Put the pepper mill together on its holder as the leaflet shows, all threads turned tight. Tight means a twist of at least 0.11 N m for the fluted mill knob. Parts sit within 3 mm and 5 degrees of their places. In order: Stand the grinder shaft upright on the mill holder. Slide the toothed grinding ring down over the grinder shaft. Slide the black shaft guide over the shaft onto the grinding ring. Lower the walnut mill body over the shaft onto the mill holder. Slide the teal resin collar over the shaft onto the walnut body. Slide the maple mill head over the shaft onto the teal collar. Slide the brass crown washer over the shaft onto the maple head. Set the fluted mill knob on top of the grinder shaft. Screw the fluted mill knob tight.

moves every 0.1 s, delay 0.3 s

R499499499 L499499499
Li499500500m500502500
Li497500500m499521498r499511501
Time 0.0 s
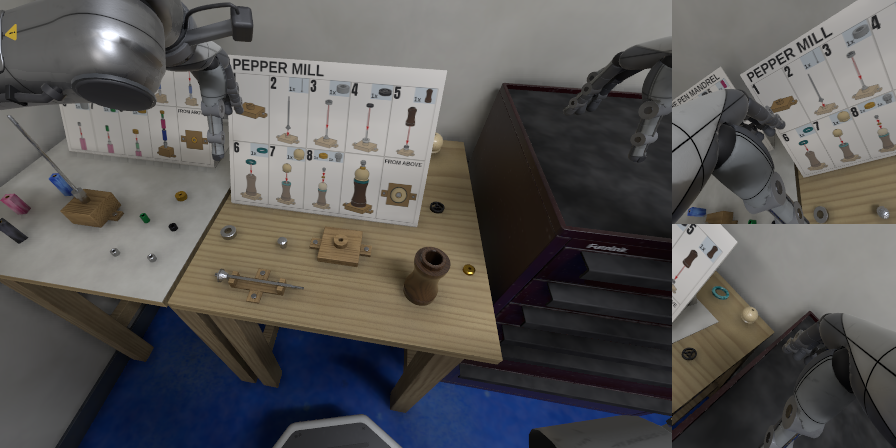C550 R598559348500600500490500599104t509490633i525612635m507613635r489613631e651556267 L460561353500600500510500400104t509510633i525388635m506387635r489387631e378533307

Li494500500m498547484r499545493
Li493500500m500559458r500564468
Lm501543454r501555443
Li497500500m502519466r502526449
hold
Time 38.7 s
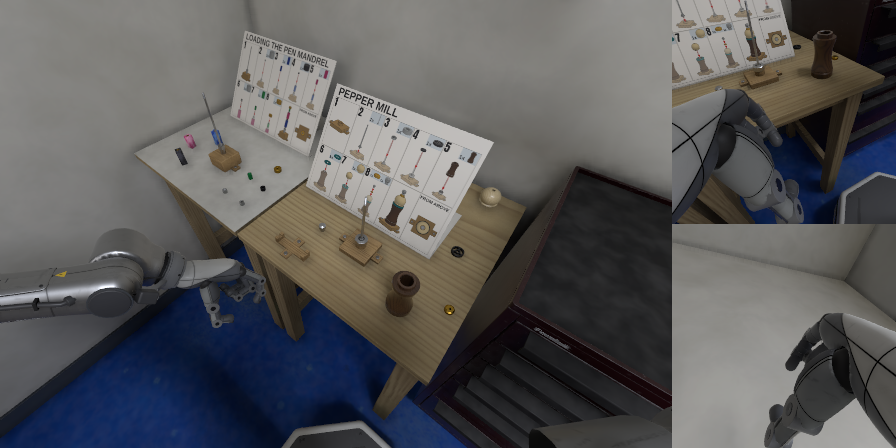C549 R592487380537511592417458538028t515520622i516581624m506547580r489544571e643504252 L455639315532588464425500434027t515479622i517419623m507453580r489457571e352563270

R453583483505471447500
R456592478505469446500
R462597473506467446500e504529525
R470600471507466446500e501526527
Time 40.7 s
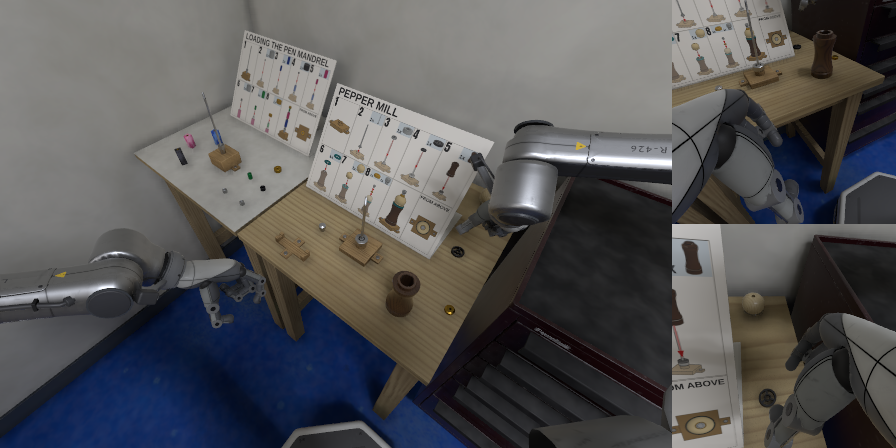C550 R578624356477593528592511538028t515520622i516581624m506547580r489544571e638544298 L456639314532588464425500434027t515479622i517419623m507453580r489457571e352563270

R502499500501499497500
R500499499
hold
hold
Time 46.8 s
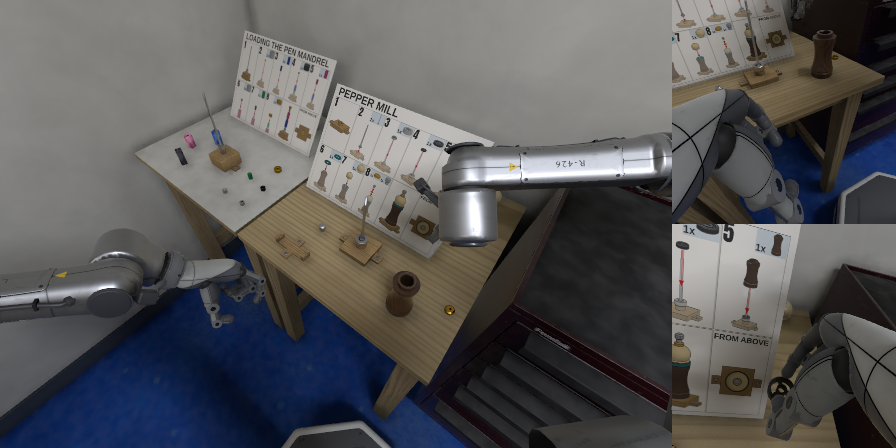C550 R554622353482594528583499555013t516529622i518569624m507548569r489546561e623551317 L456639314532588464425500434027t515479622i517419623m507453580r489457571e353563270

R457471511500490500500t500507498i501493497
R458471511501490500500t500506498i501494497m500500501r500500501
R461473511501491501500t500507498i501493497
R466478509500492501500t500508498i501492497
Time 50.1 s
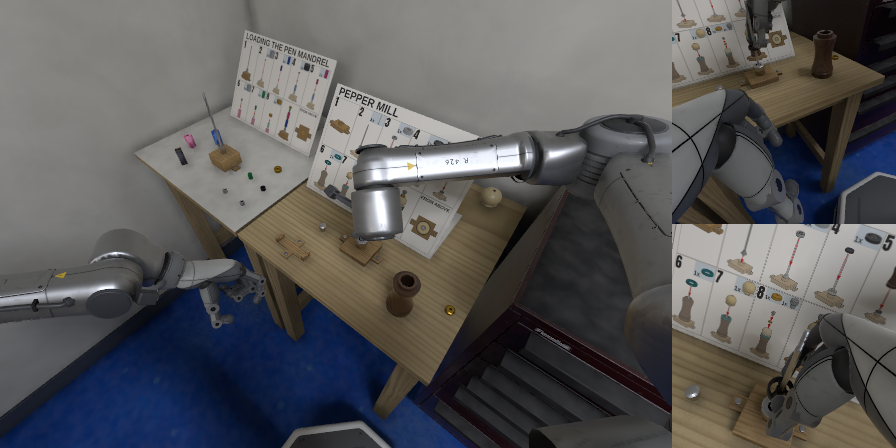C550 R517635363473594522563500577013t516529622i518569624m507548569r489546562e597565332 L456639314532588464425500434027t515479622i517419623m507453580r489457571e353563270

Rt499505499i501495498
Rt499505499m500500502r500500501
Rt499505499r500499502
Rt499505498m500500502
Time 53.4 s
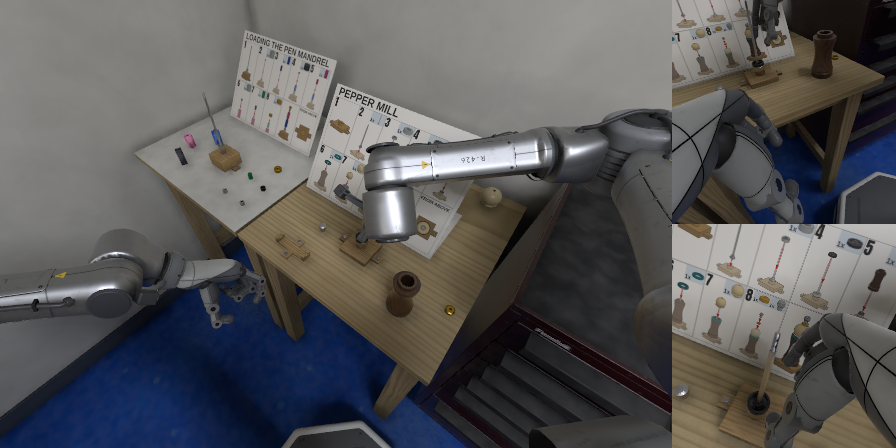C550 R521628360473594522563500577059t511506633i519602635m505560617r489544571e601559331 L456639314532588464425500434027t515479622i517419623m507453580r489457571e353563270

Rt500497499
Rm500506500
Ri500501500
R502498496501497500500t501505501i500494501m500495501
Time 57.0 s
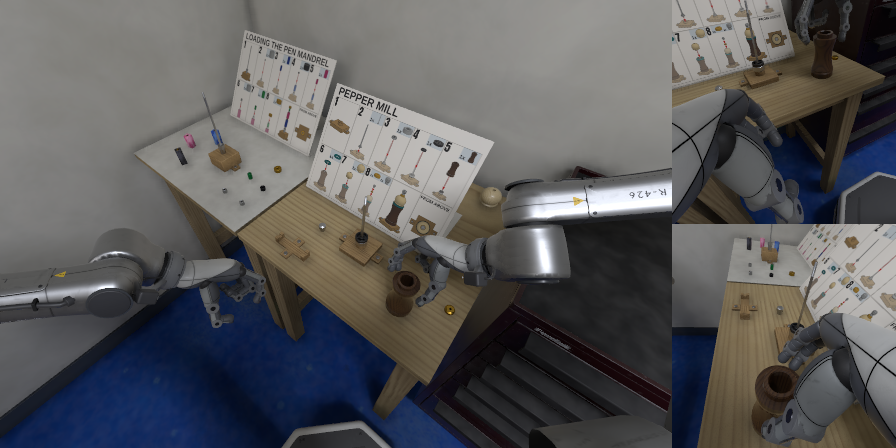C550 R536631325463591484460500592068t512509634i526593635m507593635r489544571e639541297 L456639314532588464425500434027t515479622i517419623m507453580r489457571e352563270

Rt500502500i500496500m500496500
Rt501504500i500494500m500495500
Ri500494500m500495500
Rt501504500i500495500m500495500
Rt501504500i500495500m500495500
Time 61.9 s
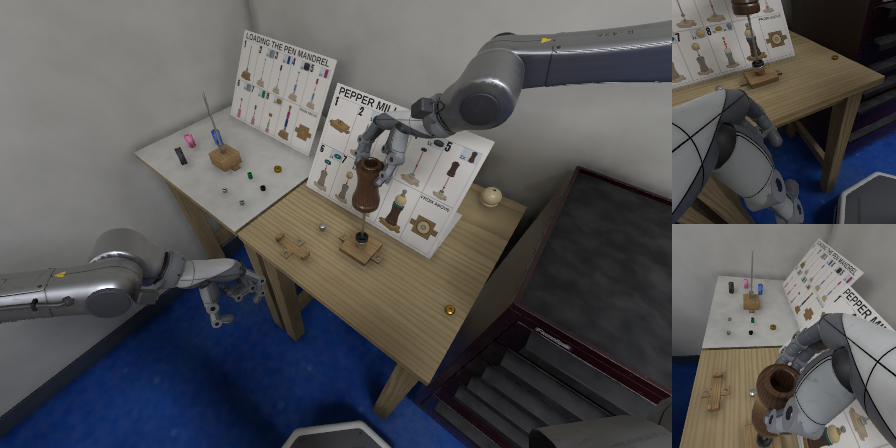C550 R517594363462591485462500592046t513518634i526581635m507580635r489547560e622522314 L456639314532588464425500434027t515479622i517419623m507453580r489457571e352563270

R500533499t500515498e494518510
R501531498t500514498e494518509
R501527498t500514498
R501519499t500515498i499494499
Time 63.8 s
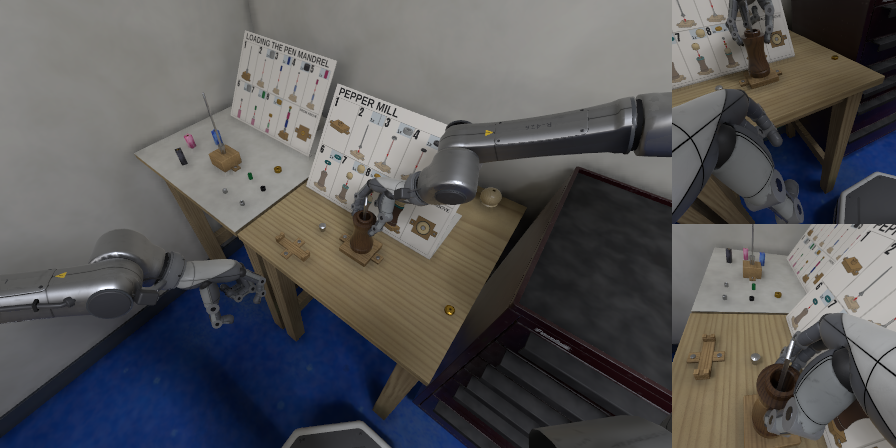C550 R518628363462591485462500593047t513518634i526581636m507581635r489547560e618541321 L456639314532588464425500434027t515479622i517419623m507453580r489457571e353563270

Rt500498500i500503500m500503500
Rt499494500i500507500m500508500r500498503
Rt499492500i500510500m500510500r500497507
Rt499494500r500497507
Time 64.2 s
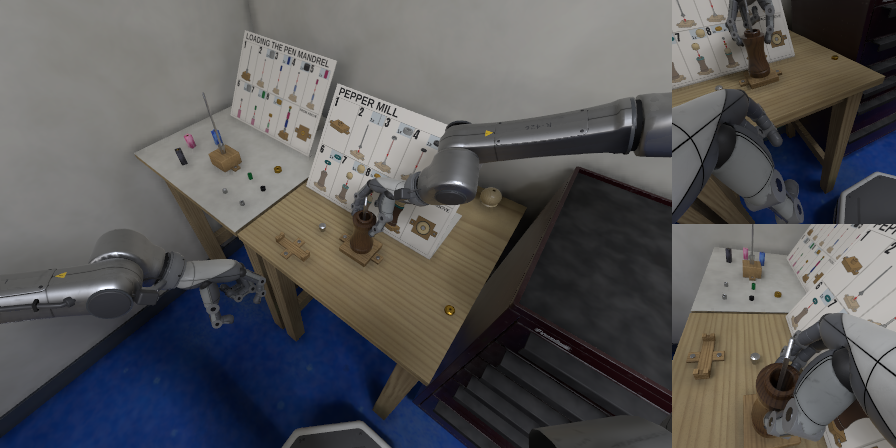C550 R518628363462591485462500593050t513516634i526583636m507582635r489547560e618541321 L456639314532588464425500434027t515479622i517419623m507453580r489457571e353563270

Rr500498507
hold
Rr500500503
hold
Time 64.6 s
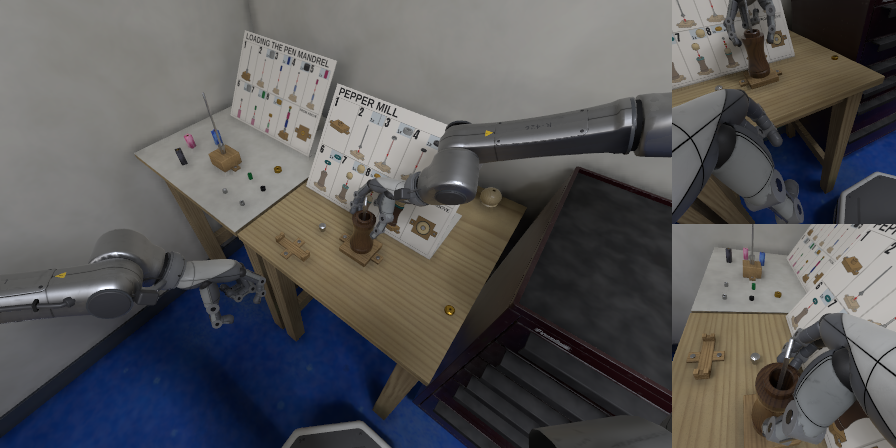C550 R518628363462591485462500593067t512509634i526593636m507592635r489544567e618541321 L456639314532588464425500434027t515479622i517419623m507453580r489457571e353563270

hold
R505486501500501500500r500500501
R509471502500502500500
R510459502499505501500e508472489
R510452502499508502500e509471486
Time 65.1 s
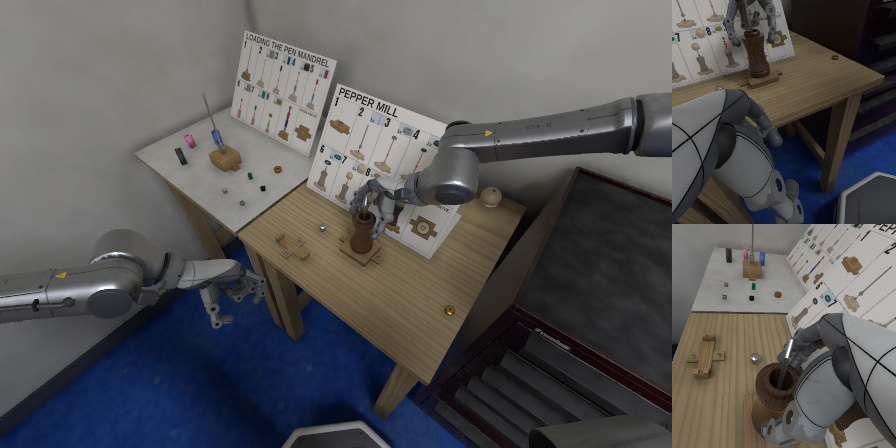C550 R518627363462591485462500593068t512509634i526593636m507593635r489544571e619539320 L456639314532588464425500434027t515479622i517419623m507453580r489457571e353563270

R506451501499512502500
R501453499499516503500
R497459498499517504500
R494465497499518504500
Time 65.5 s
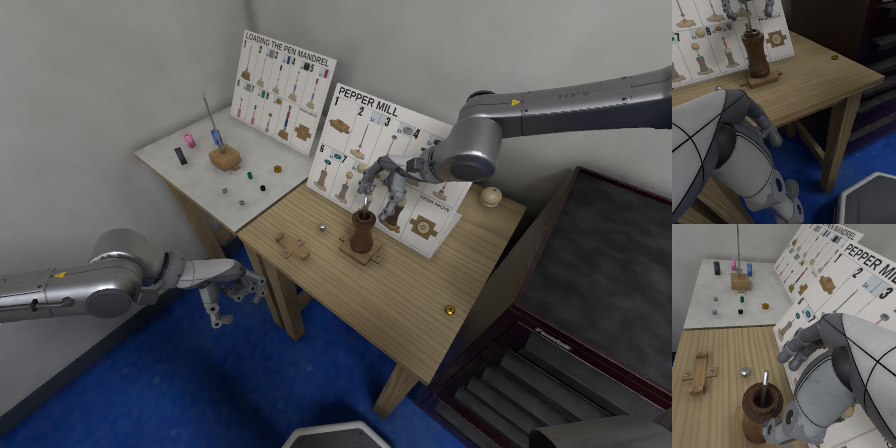C550 R522608365459591488472500596068t512509634i526593636m507593635r489543571e623527314 L456639314532588464425500434027t515479622i517419623m507453580r489457571e352563270

R492470495500518503500
R491474495500517503500
R492479496500514503500
R494486496501510502500
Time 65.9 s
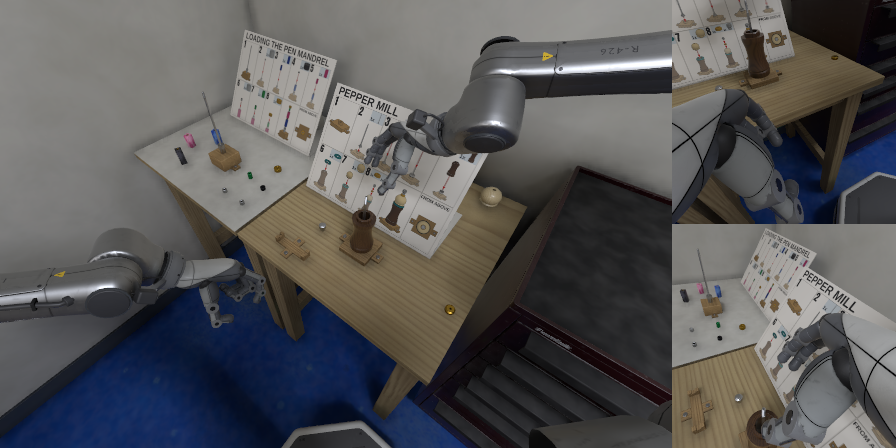C550 R520591365452588499498500600068t512509634i526593636m507593635r489543571e623521312 L456639314532588464425500434027t515479622i517419623m507453580r489457571e352563270

R496493497501505501500
R499497499500502500500
hold
hold
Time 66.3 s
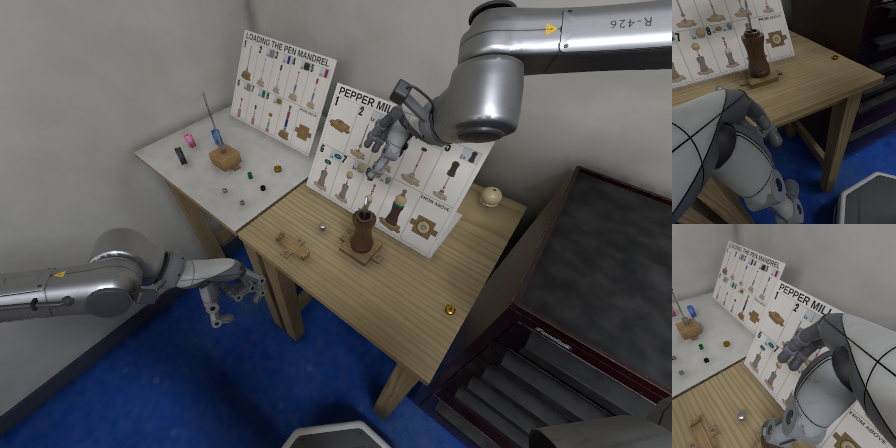C550 R517583364449586509517500599068t512509634i526593636m507593635r489543571e621519314 L456639314532588464425500434027t515479622i517419623m507453580r489457571e353563270

hold
R501500499499501501500e499498501
R501500500497504503500e499497501
R503500501494508506500
R504501503490513510500e499500500
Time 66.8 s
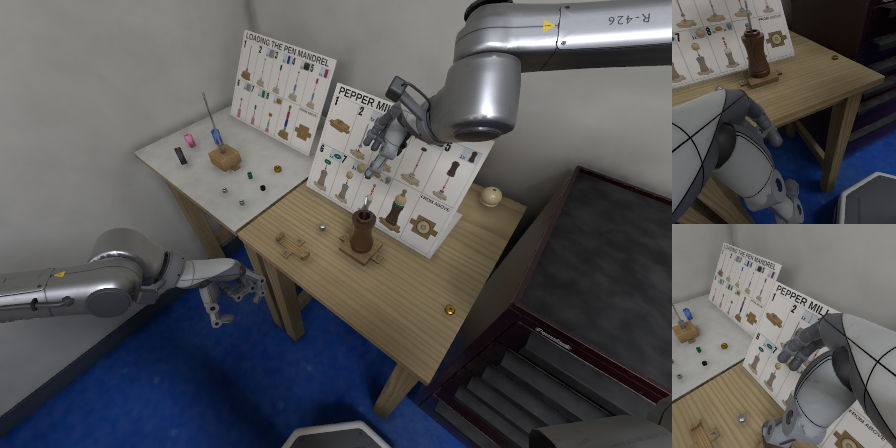C550 R517583364449586509518500598068t512509634i526593636m507593635r489543571e620518314 L456639314532588464425500434027t515479622i517419623m507453580r489457571e352563270

R505501504486518513500e499497500
R507501506483523516500e500497499
R509500509481528518500e500498499
R511500511479532520500e500498499
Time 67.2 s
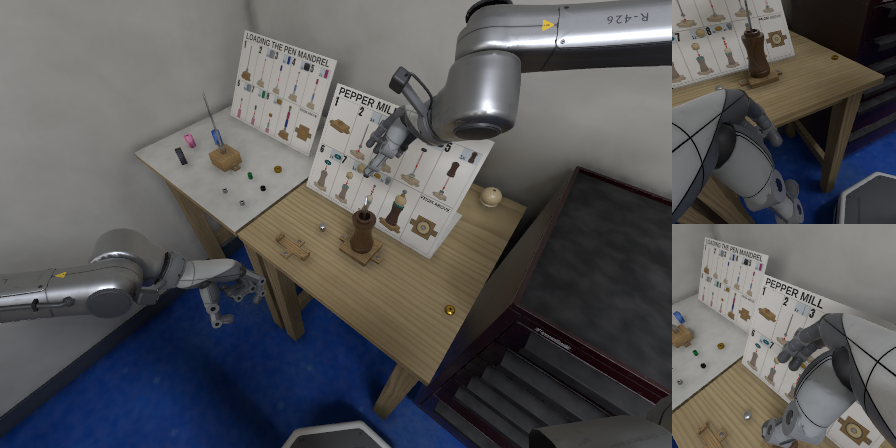C550 R518584365441580507532515594068t512509634i526593636m507593635r489543571e620517314 L456639314532588464425500434027t515479622i517419623m507453580r489457571e352563270

R512499514477537523500e500497499
R515498517476541525500e499497499
R518497519475546526500e501497498
R521496521474550526500e501496498
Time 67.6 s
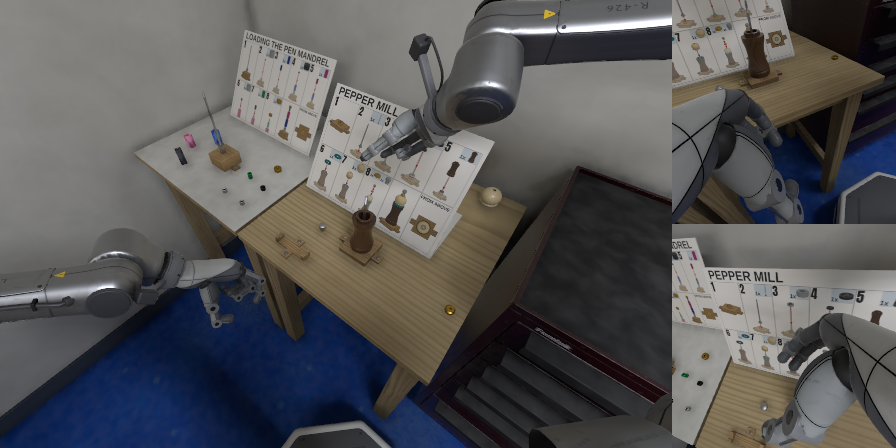C550 R521583370424563517558553562068t512509634i526593636m507593635r489543571e621516313 L456639314532588464425500434027t515479622i517419623m507453580r489457571e352563270

R525495522473552527500e500496498
R527494523473554528500e500497498
R529494523472557528500e501497498
R531493522472558528500e501496497
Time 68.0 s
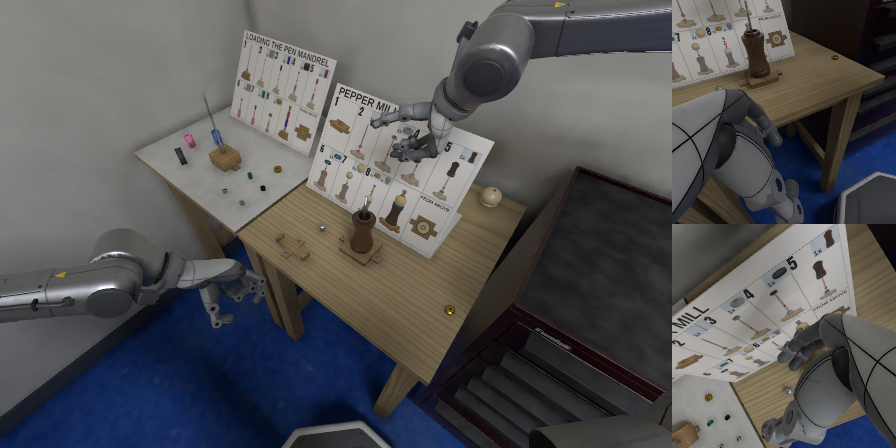C550 R530581381428545552548587491068t512509634i526593636m507593635r489543571e621514311 L456639314532588464425500434027t515479622i517419623m507453580r489457571e352563270

R531491521473557528500e501497497
R530489520474556527500e501498498
R529487519475554527500e501498498
R527486518476552528500e501498498
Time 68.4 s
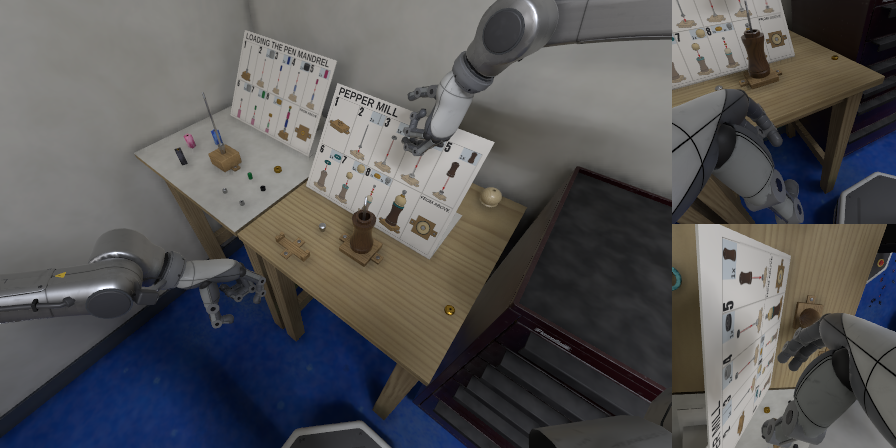C550 R545579392469551580475577441068t512509634i526593636m507593635r489543571e622512309 L456639314532588464425500434027t515479622i517419623m507453580r489457571e352563270

R526484518478549527500e501498498
R524481517480545526500e501498498
R523481516482541525500e501499498
R521481516484536524500e501499498
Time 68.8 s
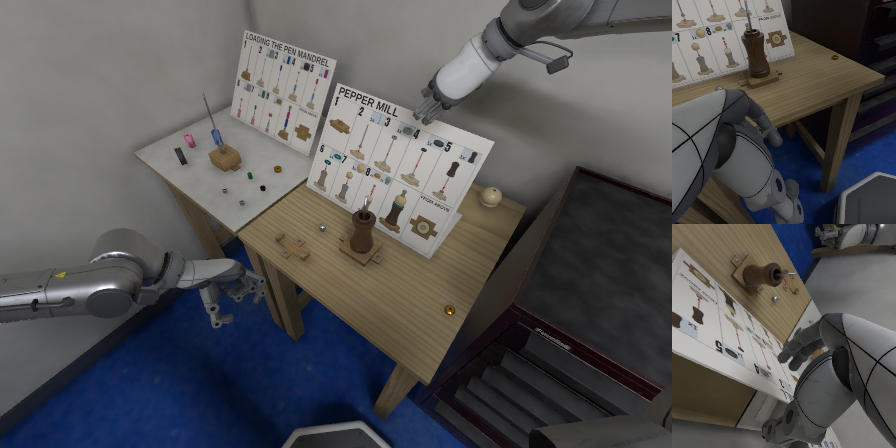C550 R558574401504576565410531470068t512509634i526593636m507593635r489543571e623510308 L456639314532588464425500434027t515479622i517419623m507453580r489457571e352563270

R518480515486531522500
R516482513489526519500
R514485510491522515500
R511488507493517512500
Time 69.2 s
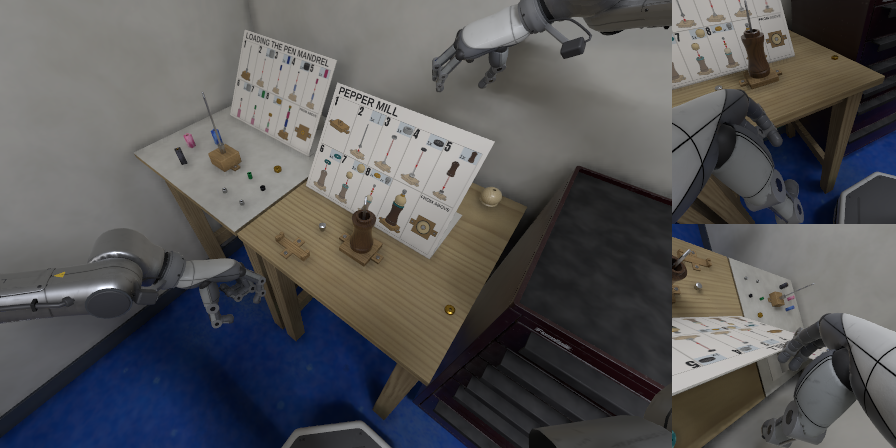C550 R568567407503593537404493525068t512509634i526593636m507593635r489543571e624509306 L456639314532588464425500434027t515479622i517419623m507453580r489457571e352563270

R508490505496511509500
R505494503498506505500
hold
hold
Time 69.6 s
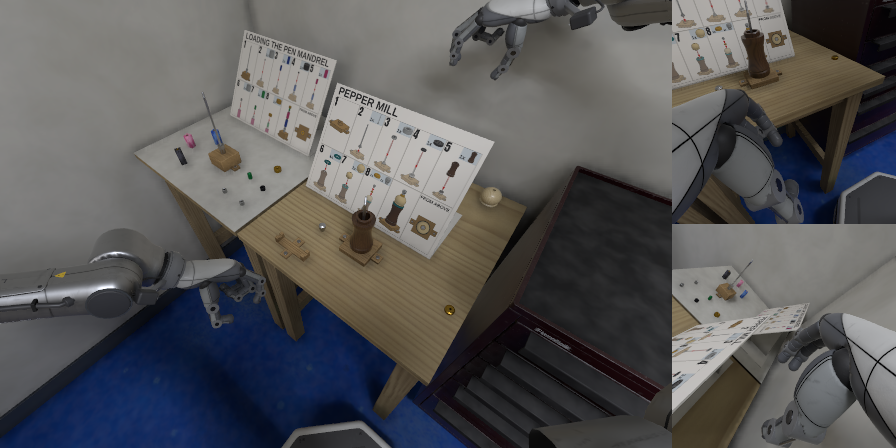C550 R573561412490596525419478555068t512509634i526593636m507593635r489543571e624509305 L456639314532588464425500434027t515479622i517419623m507453580r489457571e352563270

R499499498
hold
hold
hold
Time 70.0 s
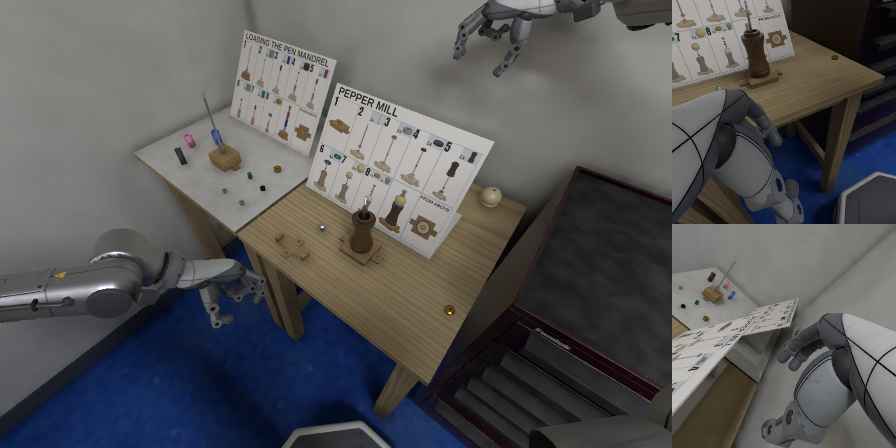C550 R574560412489596524422476558068t512509634i526593636m507593635r489543571e624509305 L456639314532588464425500434027t515479622i517419623m507453580r489457571e352563269

hold
R499499498
hold
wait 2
R504512502498501499500
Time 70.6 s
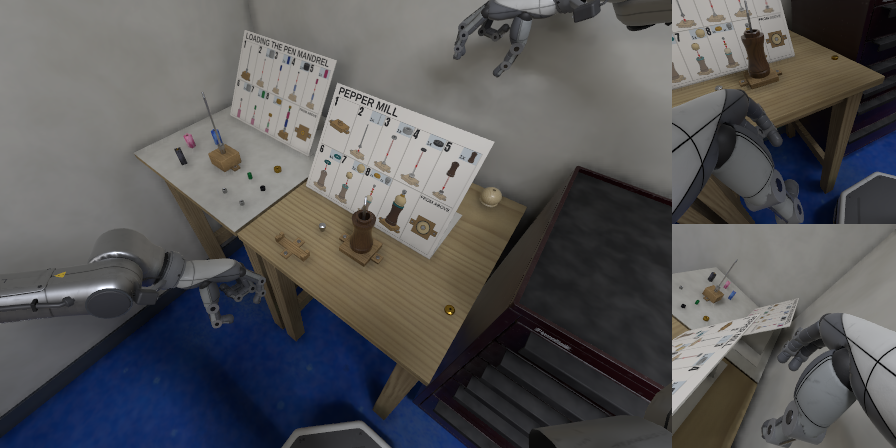C550 R574560412489596524422476558068t512509634i526593636m507593635r489543571e625509305 L456639314532588464425500434027t515479622i517419623m507453580r489457571e352563269

R508526506495503497500
R511539510493504496500
R512546511492504497500
R511550510492503497500e485520523
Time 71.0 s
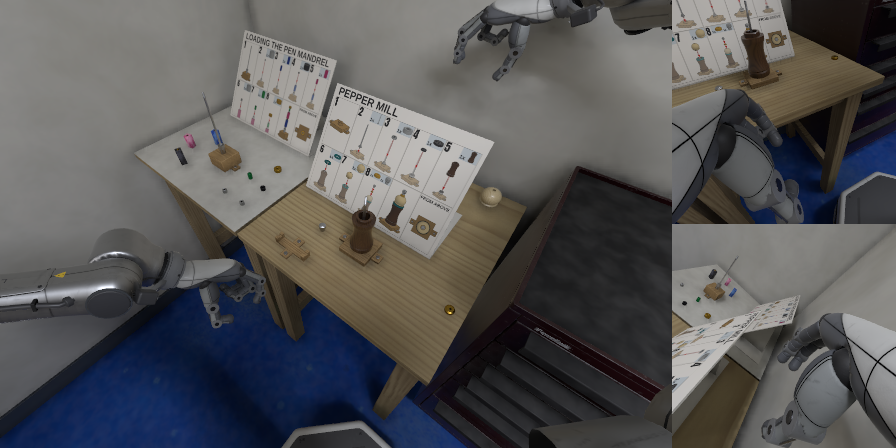C550 R576566414491597521423480560068t512509634i526593636m507593635r489543571e623511308 L456639314532588464425500434027t515479622i517419623m507453580r489457571e352563270

R510551508494503497500
R508550506495503497500
R507551505496503498500
R506552505497503498500
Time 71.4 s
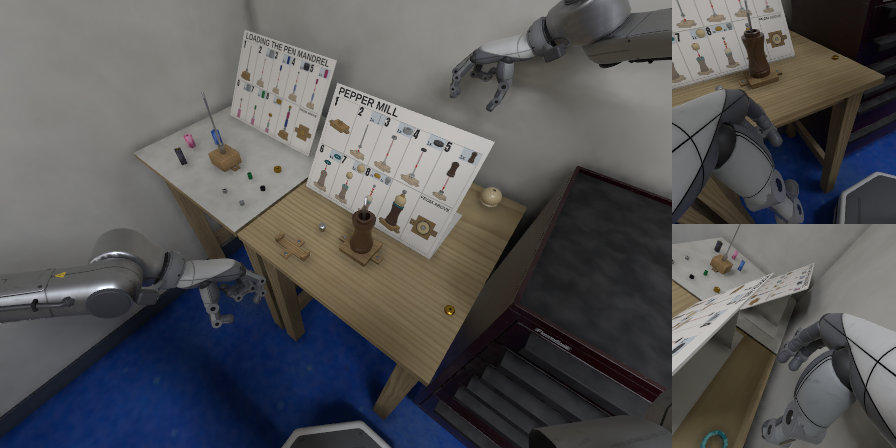C550 R581588418496600509425491566068t512509634i526593636m507593635r489543571e618519316 L456639314532588464425500434027t515479622i517419623m507453580r489457571e352563269

R506553504497502498500
R504552503497501499500
R502552502498501499500
R502550500
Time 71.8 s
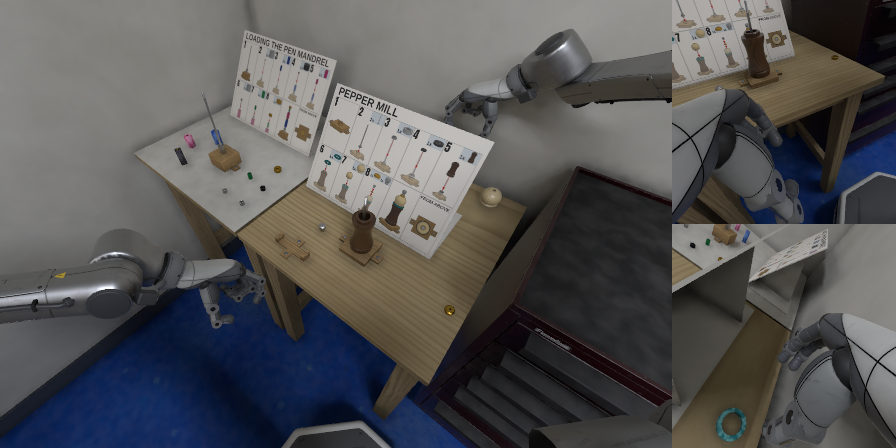C550 R585612420499600502427497569068t512509634i526593636m507593635r489543571e614533323 L456639314532588464425500434027t515479622i517419623m507453580r489457571e352563269

R501546499500501499500
R500537499
R500527499
R500514499
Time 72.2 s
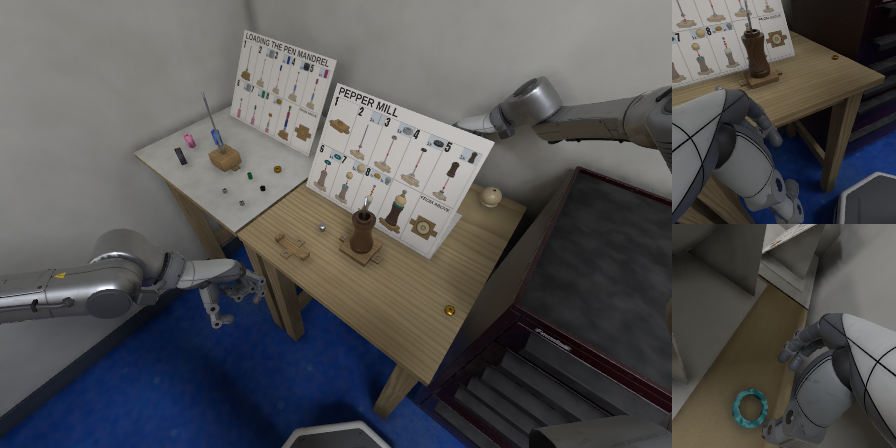C550 R586634421500600499428500570068t512509634i526593636m507593635r489543571e610550326 L456639314532588464425500434027t515479622i517419623m507453580r489457571e352563269

hold
hold
hold
hold
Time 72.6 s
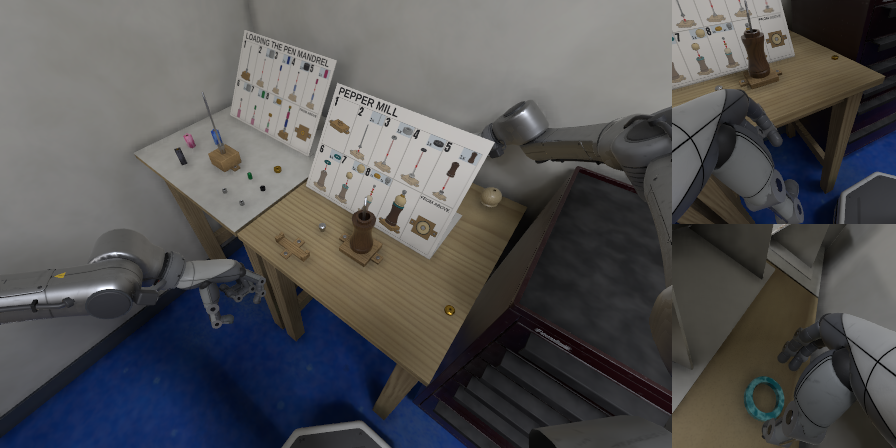C550 R586642421500600500428500570068t512509634i526593636m507593635r489543571e609556327 L456639314532588464425500434027t515479622i517419623m507453580r489457571e352563269

R499507499
R499515499
R500517499
R500514498
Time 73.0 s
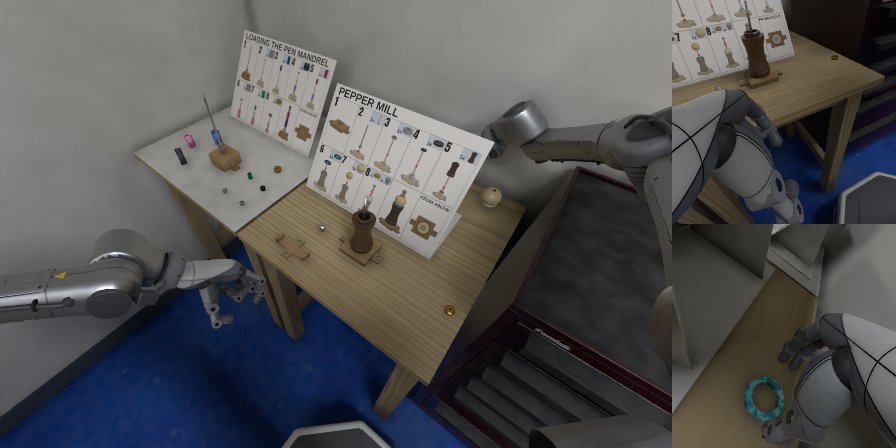C550 R586643421500600500428500570068t512509634i526593636m507593635r489543571e608557327 L456639314532588464425500434027t515479622i517419623m507453580r489457571e352563269

R500510498
R500507498
R499503499
hold
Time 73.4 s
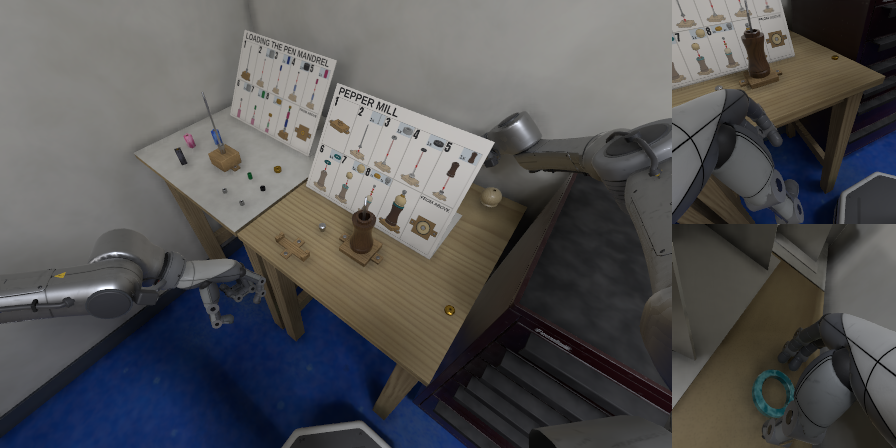C550 R586650421500600500429500570068t512509634i526593636m507593635r489543571e606563327 L456639314532588464425500434027t515479622i517419623m507453580r489457571e352563269

R500500498m500501500
Rt500503500i500499500m500499500
Rt501506500i500495500m500495500
hold
R500500498t501505500
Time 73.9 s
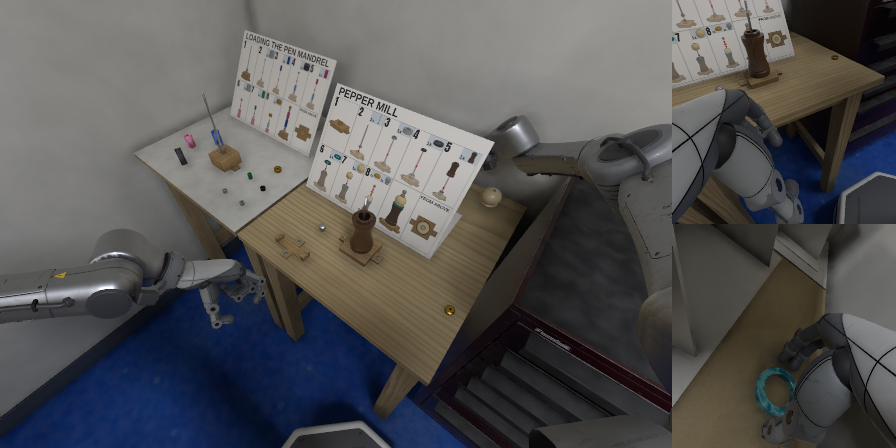C550 R586651422500600500429500570068t512509634i526593636m507592635r489543571e606564328 L456639314532588464425500434027t515479622i517419623m507453580r489457571e352563269

Rt501504500i499495500m500495500
Rt501504500
Rt501504500i500495500m500495500
Rt500499500i500495500m500501500
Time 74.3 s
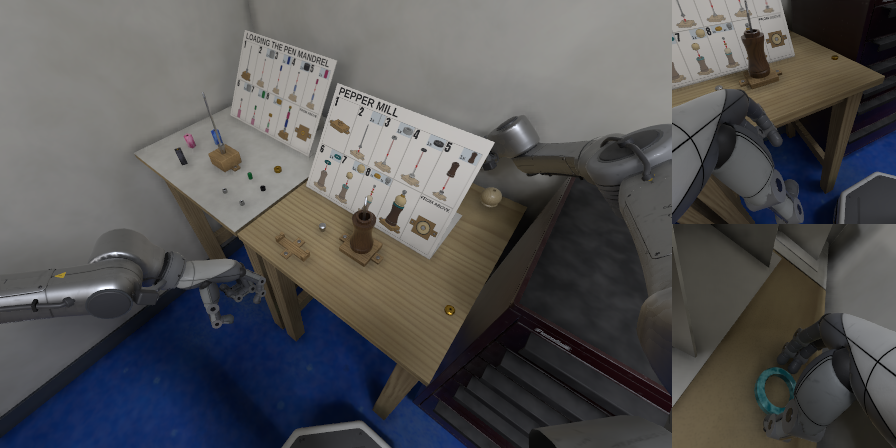C550 R586651422500600500429500570057t513515634i526590636m507587635r489543571e606564328 L456639314532588464425500434027t515479622i517419623m507453580r489457571e352563269

Ri500495500m500501500
Ri500495500
Ri500495500
Ri500495500
Ri500494500
hold
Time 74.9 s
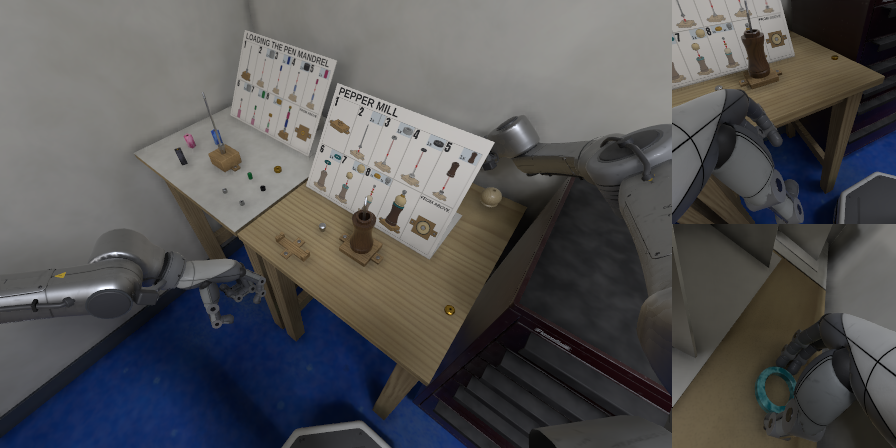C550 R586651422500600500429500570054t513515634i526585636m507586635r489543571e606564328 L456639314532588464425500434027t515479622i517419623m507453580r489457571e352563269

Rt500503500i499498499m500499500
Rt500506500m500498500r500500498
Rr500500497
Rt500505500i500498500r500500497
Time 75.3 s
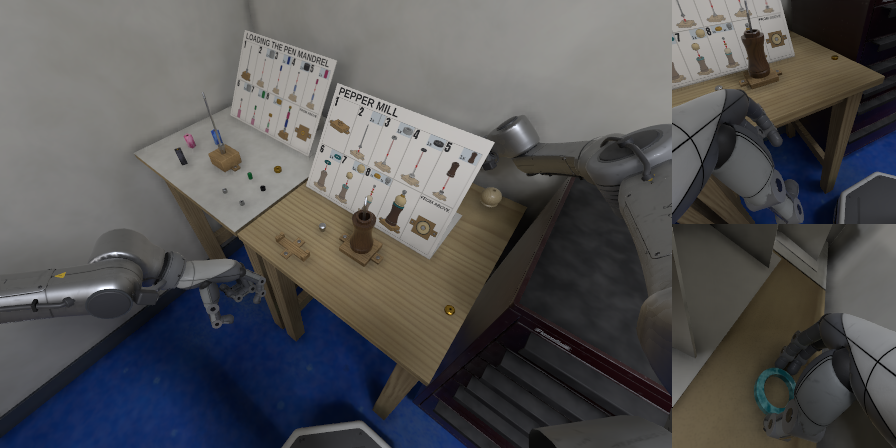C550 R586651422500600500429500570053t513515634i526582636m507586635r489543571e606564328 L456639314532588464425500434027t515479622i517419623m507453580r489457571e352563269

Rt500504500i500496500r500500497
Rt500504500m500498500r500501497
Rt500504500
R500500498
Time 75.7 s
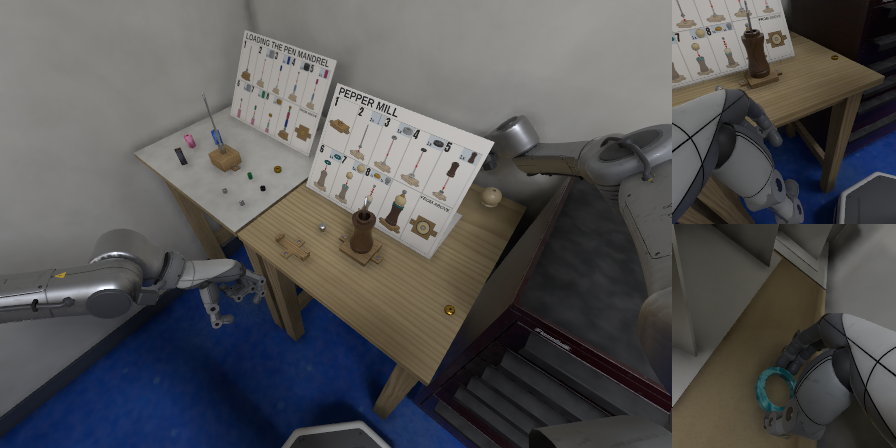C550 R586651422500600500429500570051t513516634i526583635m507585635r489543568e606564328 L456639314532588464425500434027t515479622i517419623m507453580r489457571e352563270

R500496498
R500492498
R500486498
R499481498
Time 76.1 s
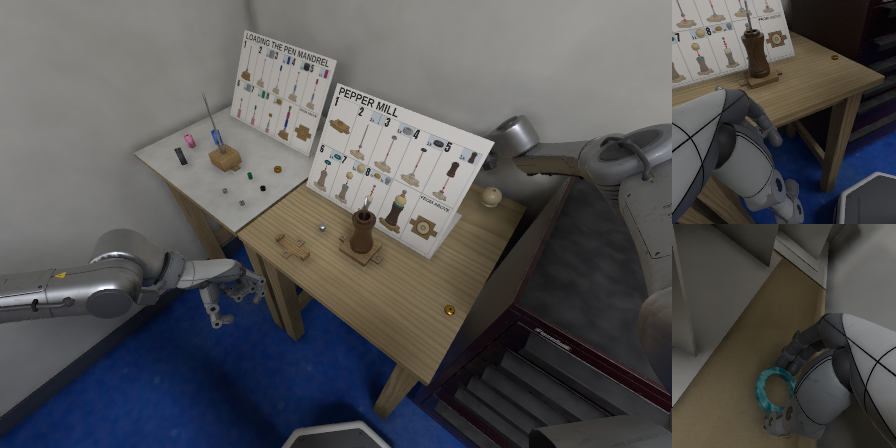C550 R586650421500600500429500570051t513516634i526583635m507584635r489544566e606564328 L456639314532588464425500434027t515479622i517419623m507453580r489457571e352563269

R499471498
R499461498
R499453497e505463500
R497449496500499500500
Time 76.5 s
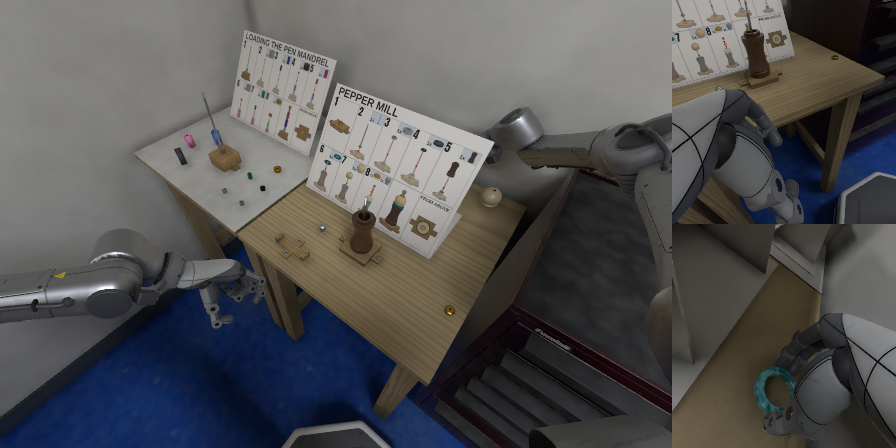C550 R585642421500600500428500570051t513516634i526583635m507584635r489544566e609556327 L456639314532588464425500434027t515479622i517419623m507453580r489457571e352563269

R496447495
R495448494499498500500t499504499i500497500
R494448493t499504499
R492448492500498500500t499504500
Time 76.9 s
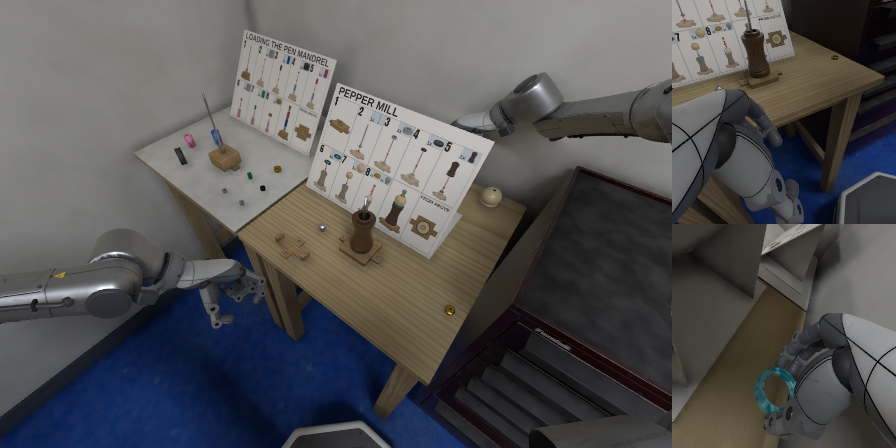C550 R584621420501600501428500569051t513516634i526583635m507584635r489544566e613538325 L456639314532588464425500434027t515479622i517419623m507453580r489457571e352563269

R489449489500496501500t499504500e503475492
R486451485499495500500t499505500e503478491
R482455481499494500500t500506500e501475491
R477460477500493500500t500506500
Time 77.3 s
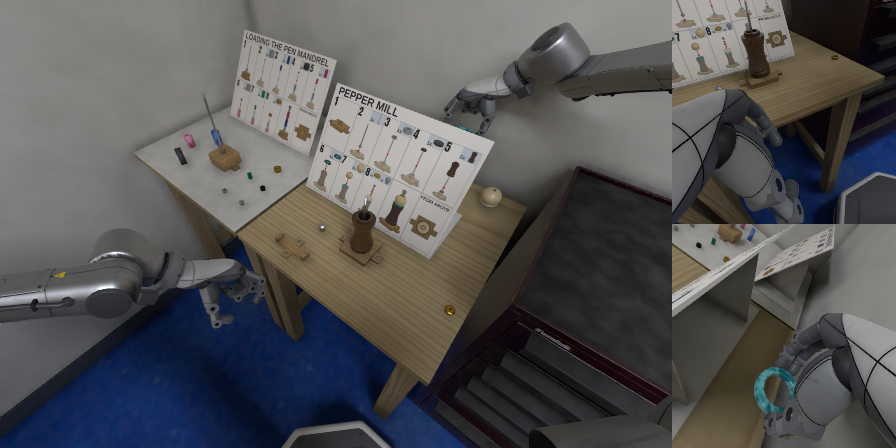C550 R581599417500600501425499566051t513516634i526582636m507584635r489544566e615524320 L456639314532588464425500434027t515479622i517419623m507453580r489457571e352563269

R471468472500491500500t499505500i499496500
R467476468500490500500t499505499
R463486466499489500500t499505499
R462495466499488501500t499505499i500496499
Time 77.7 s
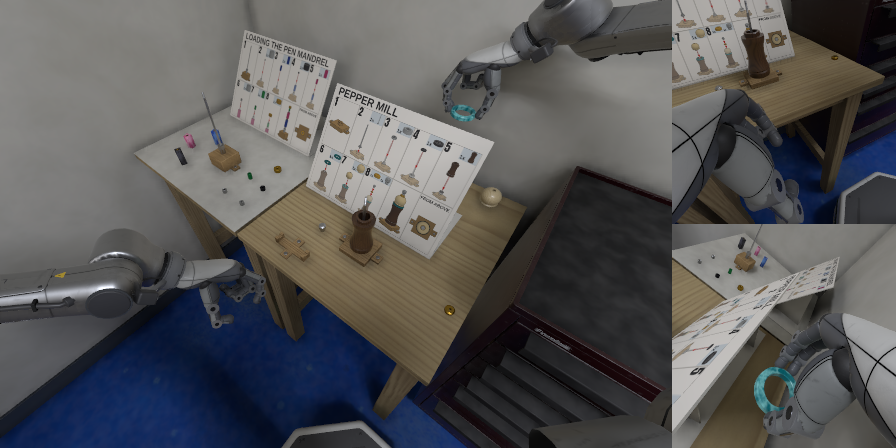C550 R571582408501600502419500558051t513516635i526583636m507584635r489544566e617512314 L456639314532588464425500434027t515479622i517419623m507453580r489457571e352563269

R462508468499488501500t499505499
R463518470498489501500t499505499
R463523470498489500500t499505500
R463522470499489500500t499505500
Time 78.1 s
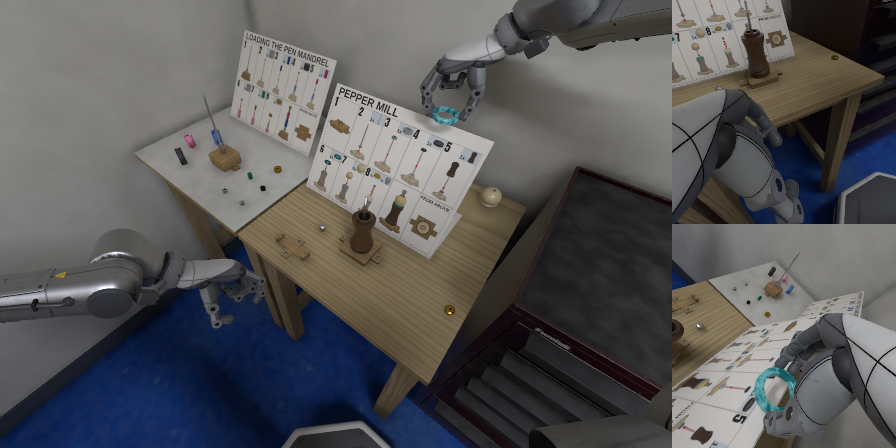C550 R555580394500600502410500544051t513516634i526582636m507584635r489544566e618508311 L456639314532588464425500434027t515479622i517419623m507453580r489457571e352563270

R463517469499489501500t499505500i499497500
R462513467499489501500t499506499
R462509467500489501500t499506499
R462505467500489501500t499505499
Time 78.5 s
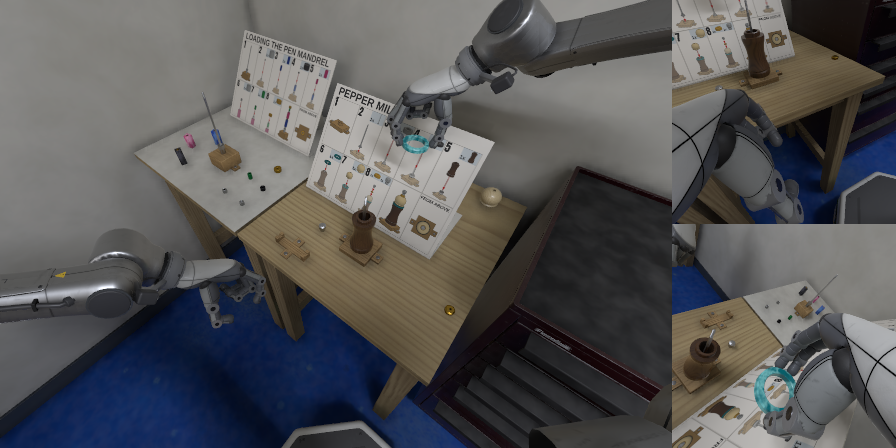C550 R538590381501600500404500528051t513516634i526582635m507584635r489544566e615509314 L456639314532588464425500434027t515479622i517419623m507453580r489457571e352563269

R466509469500490500500t499505500
R472515474500492500500t499505500
R482520483500494501500t499505500
R492520492t499505499
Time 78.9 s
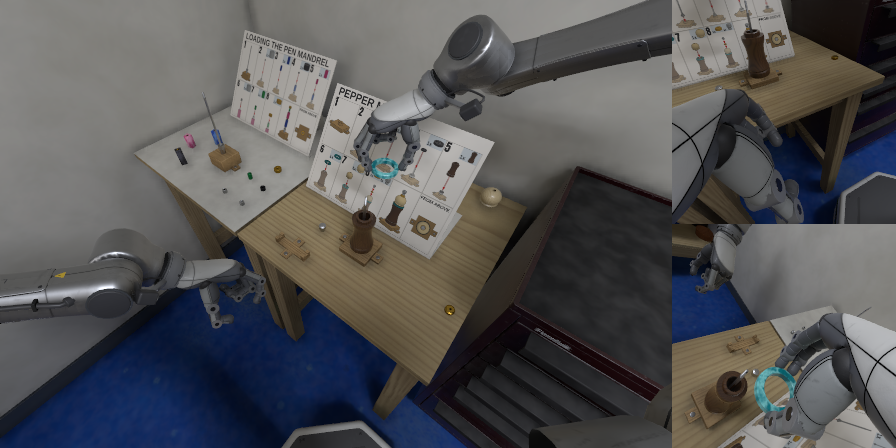C550 R522594367501600500401500512051t513516634i526583636m507584635r489544566e610509319 L456639314532588464425500434027t515479622i517419623m507453580r489457571e353563270

R498512496t499505499
Rt499505499
R501499498t499505500
Rt499505500
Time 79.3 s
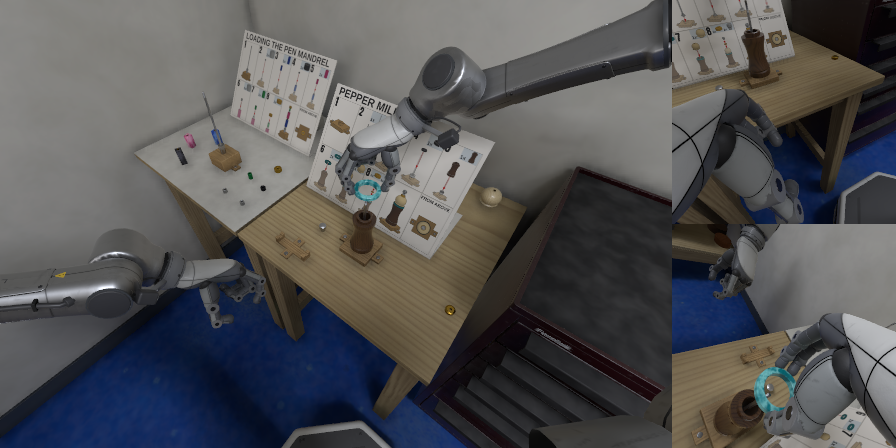C550 R517602363500600500400500507051t513516634i526583636m507584635r489544566e607513322 L456639314532588464425500434027t515479622i517419623m507453580r489457571e353563269

Rt499505500
Rt499505499
Rt499505499
R501500500t499505499
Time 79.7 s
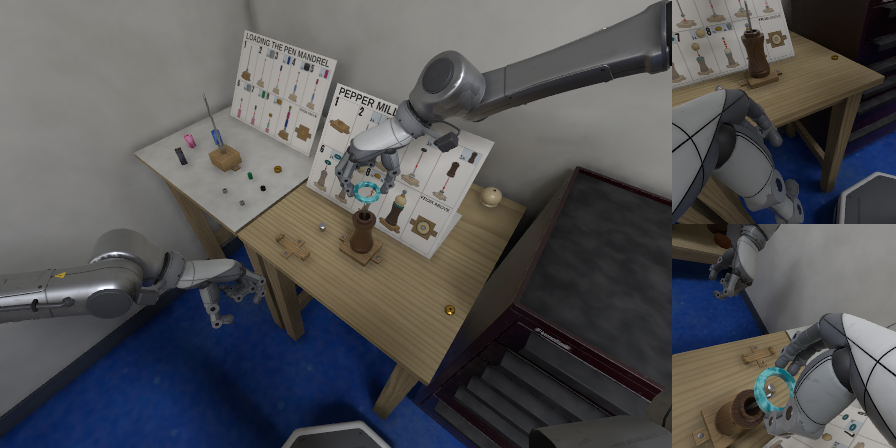C550 R517602363500600500400500507051t513516634i526583636m507584635r489544566e607513322 L456639314532588464425500434027t515479622i517419623m507453580r489457571e353563270

Rt499505500
Rt499505500
Rt499505500
Rt499505499
R500505498499500499500t499505499
